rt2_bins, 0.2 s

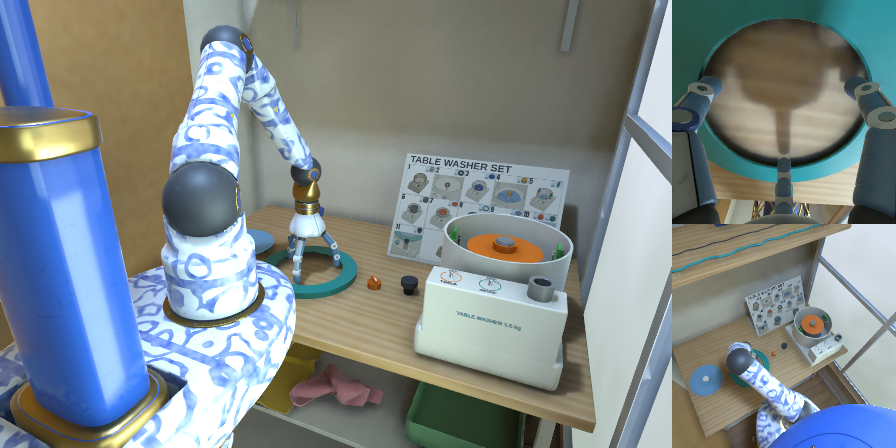R 478 64 25, 0 0 -100, -39 -92 0, 133, tips 0 -76 147, 64 37 147, -65 37 148. Base. Camera -396 -437 569, 83 40 -39, 43 -90 0

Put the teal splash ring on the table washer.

0 128 128 120 128 128 128 0 128 124 127 131 130 127 125 130 127 128 128 128
